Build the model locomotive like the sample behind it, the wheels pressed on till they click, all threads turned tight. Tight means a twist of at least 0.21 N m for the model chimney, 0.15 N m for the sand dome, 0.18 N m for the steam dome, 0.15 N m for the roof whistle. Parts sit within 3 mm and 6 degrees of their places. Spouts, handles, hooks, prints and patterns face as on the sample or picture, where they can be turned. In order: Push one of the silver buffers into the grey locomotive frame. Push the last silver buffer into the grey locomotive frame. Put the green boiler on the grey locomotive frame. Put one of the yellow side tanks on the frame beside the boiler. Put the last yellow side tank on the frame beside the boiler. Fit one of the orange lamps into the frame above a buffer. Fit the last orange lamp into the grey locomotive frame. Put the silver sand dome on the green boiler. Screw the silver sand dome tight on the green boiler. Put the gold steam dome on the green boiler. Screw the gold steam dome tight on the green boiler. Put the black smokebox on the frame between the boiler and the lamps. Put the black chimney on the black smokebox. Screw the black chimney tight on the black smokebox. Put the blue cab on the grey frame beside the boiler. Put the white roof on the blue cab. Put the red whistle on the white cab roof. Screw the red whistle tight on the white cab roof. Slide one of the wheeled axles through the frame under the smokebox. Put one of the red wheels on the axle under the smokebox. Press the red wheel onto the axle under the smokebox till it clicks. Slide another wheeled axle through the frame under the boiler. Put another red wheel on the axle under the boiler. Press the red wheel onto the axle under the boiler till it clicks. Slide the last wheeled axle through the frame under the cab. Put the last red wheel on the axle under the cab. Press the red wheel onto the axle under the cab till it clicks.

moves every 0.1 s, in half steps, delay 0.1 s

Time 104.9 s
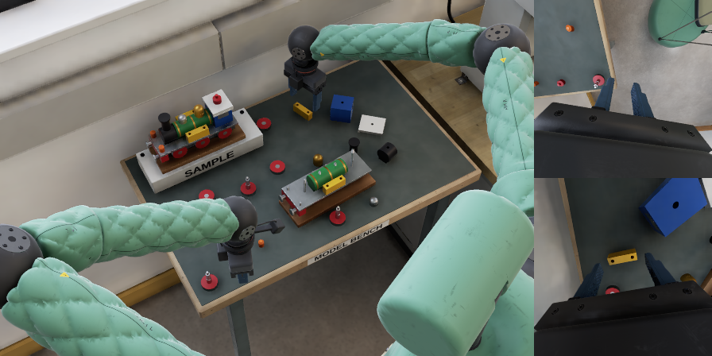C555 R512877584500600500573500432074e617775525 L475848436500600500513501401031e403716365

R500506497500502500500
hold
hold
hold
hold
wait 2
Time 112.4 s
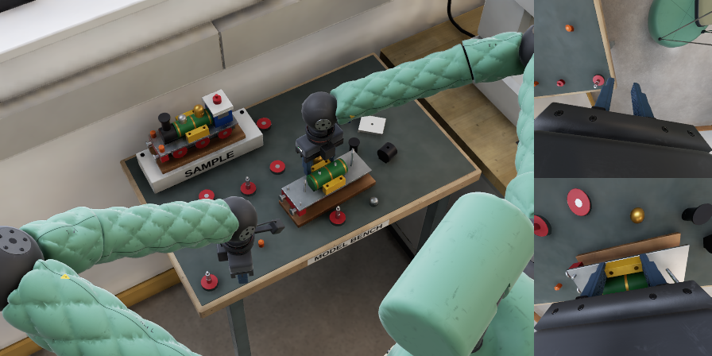C555 R519869522500600500584500554058e638770521 L475849436500600500513500401031e403717366

R500496497
hold
R500496497500500500512
hold
hold
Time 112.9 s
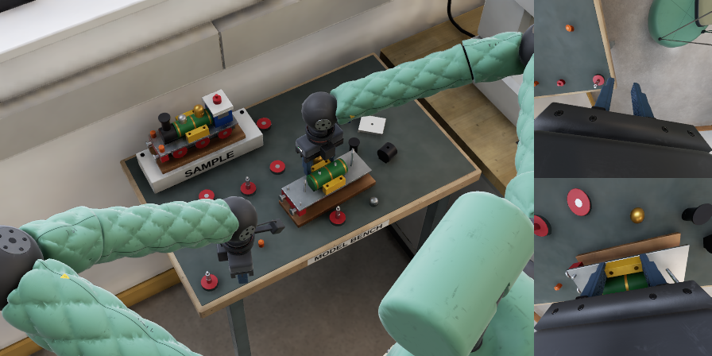C555 R519869522500600500584500554060e638770521 L475848436500600501513501401031e403717365

hold
R500490497
R500480497
R500460497500498500460
R501436496
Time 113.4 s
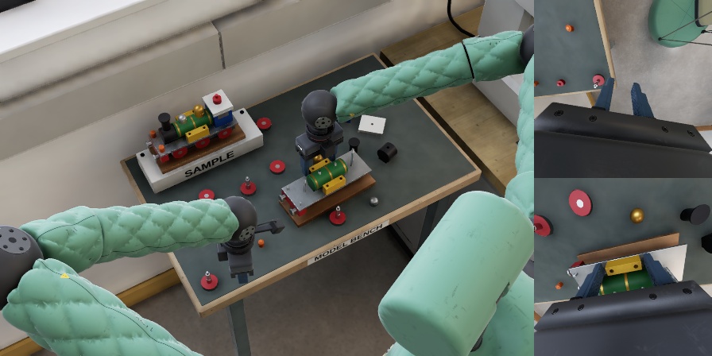C555 R519867522500600500584500554070e639769521 L475848436500600500513501401031e403717365

R500426494500496500500
R494434489500494500500e492478503 Le499512507
R482452475500488500500
R468472461500484500500
R455488443501480499500
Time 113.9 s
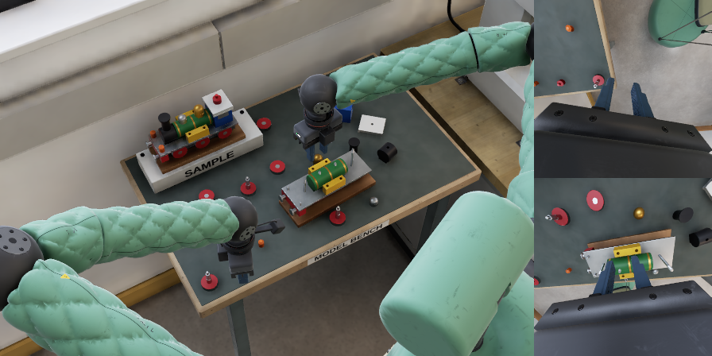C555 R517853519499600500580501560030e640764521 L475848436500600501513501401031e403717365

R441496425501474499500e424500519
R431498413500468500500e407498519
R427498409500466500500
R428498410500468500500
R430500411500468500500e396504511
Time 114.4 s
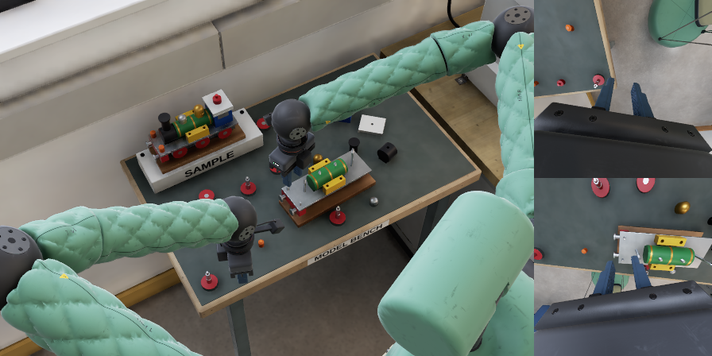C555 R501852499500600501562500578030e623763524 L474848436500600500513501401031e403717365

R431508413500468500500
R437524421500470500500
R450548433500472500500
R462568450499476501500
R475580468499482501500e443546496
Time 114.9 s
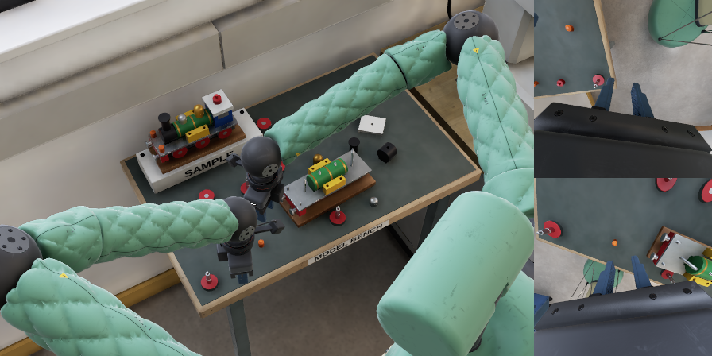C555 R486860480500600501539499592030e599766526 L475849436500600500513501401031e403716366

R487584482500488500500e459544497
R496568493501492501500e473536496
R501552496
R501532496500496500500
R500516497
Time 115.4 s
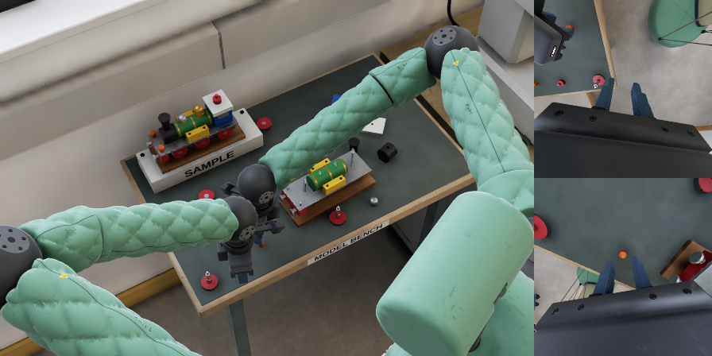C555 R483878477500600500531500595030e590775525 L475848436500600500513501401031e403716366

R500506497
hold
R500498497
hold
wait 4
R497508500
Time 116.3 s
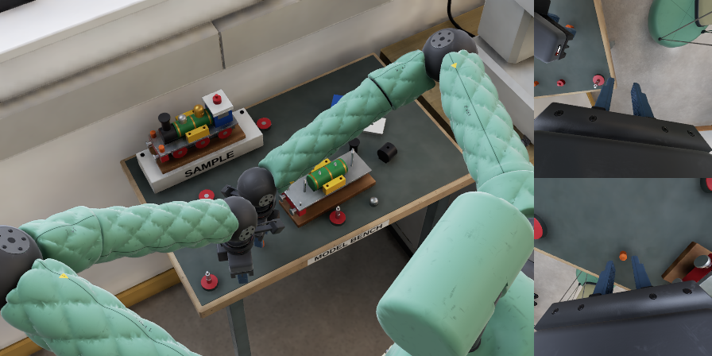C555 R483880477500600500530500595030e590777525 L475848436500600500513501401031e403717366

R496518502
R497528500
R499528499
R500522497
R500512497
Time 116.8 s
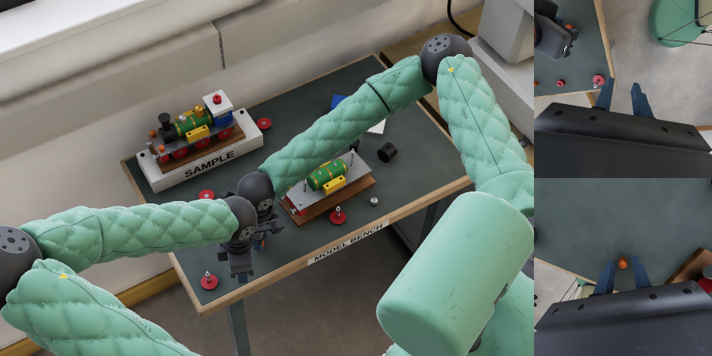C555 R482886477500600500530500595030e588780524 L475848436500600500513501401031e403717366

hold
hold
R500498497500500500477
R500498497
hold
